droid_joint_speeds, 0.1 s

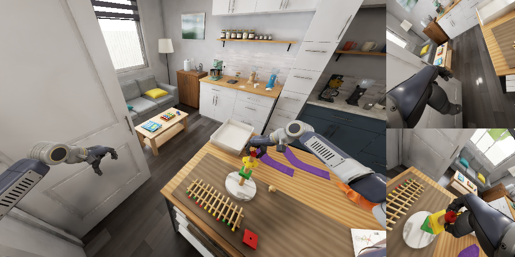R joints 60 78 -84 70 102 -65 -46, 568 -313 1198, -1 -1 -100, 65 76 -1, 22, tips 14 28 124, 25 66 125, 6 65 125, -9 40 63, -21 39 57. L joints 84 74 -83 95 75 -60 -3, 495 400 1213, 2 3 -100, -98 20 -1, 74, tips 15 -2 124, 24 -91 125, 7 -91 126, -10 -40 66, -21 -39 60. Torso joints 836. Base. Head 0 37. Camera 120 -1 1711, 79 0 -61, 0 -100 0

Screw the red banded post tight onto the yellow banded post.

[0.23, 0.22, -0.42, 0.75, -1.09, 0.69, 2.42, 0.92, 0.000, 0.000, 0.000, 0.000, 0.000, 0.000, 0.000, 0.000, 0.000, 0.000, 0.000, 0.000, 0.000, 0.000, 0.000, -0.01, 0.01, 0.00, 0.00, 0.00, 0.00, 0.01, 0.23, 0.000, 0.000, 0.000, 0.000, 0.000, 0.000, 0.000, 0.000, 0.000, 0.000, 0.000, 0.000, 0.000, 0.000, 0.000, -0.002, 0.000, 0.000, 0.00, 0.00, 0.00]
